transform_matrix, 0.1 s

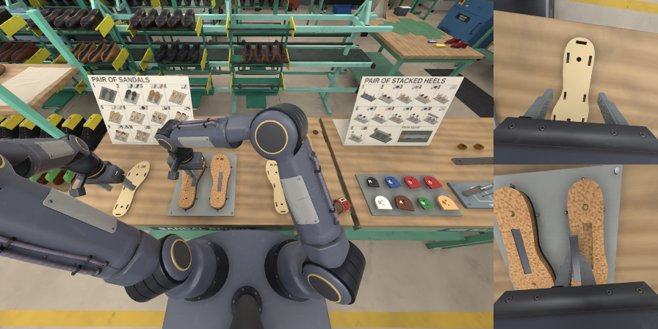R 372 211 62, 0 0 -100, -1 100 0, 13. L 319 483 58, 0 0 -100, -3 100 0, 76. Base. Head 0 56. Camera 43 3 627, 56 0 -83, 0 -100 0
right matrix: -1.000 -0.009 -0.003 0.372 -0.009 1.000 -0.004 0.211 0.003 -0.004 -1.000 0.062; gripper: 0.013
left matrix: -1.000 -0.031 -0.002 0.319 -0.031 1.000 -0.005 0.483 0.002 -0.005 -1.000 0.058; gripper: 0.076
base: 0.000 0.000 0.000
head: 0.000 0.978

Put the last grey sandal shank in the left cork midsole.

right matrix: -1.000 -0.009 -0.003 0.362 -0.009 1.000 0.000 0.229 0.003 0.000 -1.000 0.058; gripper: 0.000
